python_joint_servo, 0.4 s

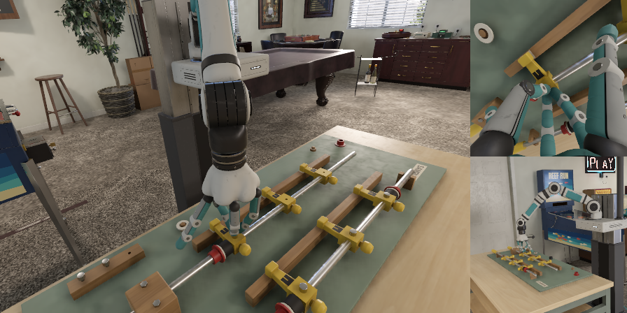R joints 35 55 82 0 42 -35, 565 -355 85, 1 0 -100, 100 0 1, 0, tips 0 -9 144, 105 -34 136, 7 4 147, -5 2 147, -104 -34 137. Torso joints 771. Base. Camera 865 -600 452, -67 58 -47, 67 74 -6
arm.servo_j([0.614, 0.962, 1.435, 0.002, 0.735, -0.616])
arm.gripper.move(0.000)
arm.move_thumb(0.000, -0.009, 0.144)
arm.move_index(0.105, -0.034, 0.136)
arm.move_middle(0.007, 0.004, 0.147)
arm.move_ring(-0.005, 0.002, 0.147)
arm.move_little(-0.104, -0.034, 0.137)
torso.move(0.771)
base.move(0.000, 0.000, 0.000)

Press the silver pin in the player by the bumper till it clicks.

arm.servo_j([0.633, 0.943, 1.444, 0.004, 0.757, -0.636])
arm.gripper.move(0.032)
arm.move_thumb(0.000, -0.024, 0.146)
arm.move_index(0.112, -0.037, 0.129)
arm.move_middle(0.013, 0.016, 0.146)
arm.move_ring(-0.014, 0.023, 0.147)
arm.move_little(-0.110, -0.035, 0.133)
